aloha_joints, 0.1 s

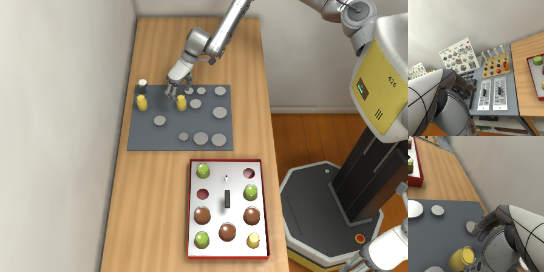R joints 63 76 -89 102 64 -25 30, 665 -376 107, 0 0 -100, 89 45 0, 52, tips 13 17 134, 26 85 136, 7 85 135, -11 43 71. L joints 66 131 -65 133 -91 52 -133, 384 447 362, 0 0 -100, -95 -30 0, 104, tips 9 10 133, 25 -112 135, 6 -113 135, -11 -113 131. Torso joints 789. Base. Camera 809 595 1268, -13 -54 -83, -97 24 0
[1.157, 2.293, -1.135, 2.316, -1.587, 0.901, -2.324, 1.00, 0.009, 0.010, 0.133, 0.025, -0.112, 0.135, 0.006, -0.113, 0.135, -0.011, -0.113, 0.131, 1.092, 1.326, -1.547, 1.788, 1.116, -0.434, 0.523, 0.50, 0.013, 0.017, 0.134, 0.026, 0.085, 0.136, 0.007, 0.085, 0.135, -0.011, 0.043, 0.071, 0.789, 0.000, 0.000, 0.000]

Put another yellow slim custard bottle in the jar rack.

[1.157, 2.294, -1.136, 2.315, -1.586, 0.901, -2.325, 1.00, 0.009, 0.010, 0.133, 0.025, -0.112, 0.135, 0.006, -0.113, 0.135, -0.011, -0.113, 0.131, 1.084, 1.322, -1.548, 1.778, 1.108, -0.429, 0.522, 0.50, 0.013, 0.017, 0.134, 0.026, 0.085, 0.136, 0.007, 0.085, 0.135, -0.011, 0.044, 0.071, 0.789, 0.000, 0.000, 0.000]
